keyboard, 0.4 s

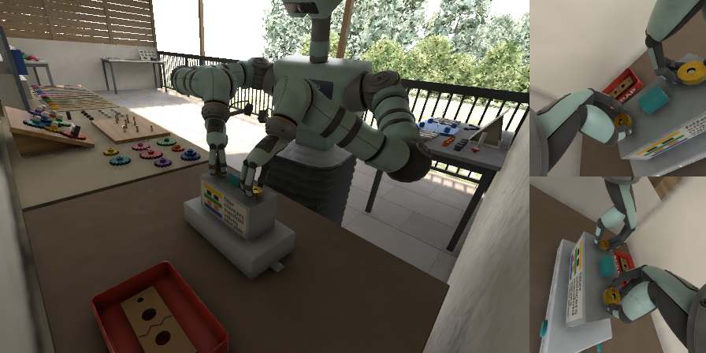R -90 253 535, 0 100 0, 3 0 -100, 15, tips 10 27 102, 25 57 105, 4 53 103. L 0 252 448, 0 100 0, 58 0 81, 18, tips 15 -25 104, 23 -55 105, 4 -56 105. Base. Camera 1185, 3 44 90, 100 -7 0

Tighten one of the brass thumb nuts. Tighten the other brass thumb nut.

R> d1 f1 e14 x14 thumb 0 -10 9 index 0 4 2 middle 0 5 3 L> e14 x14 thumb -1 6 5 index 1 -2 0 middle 0 -3 2
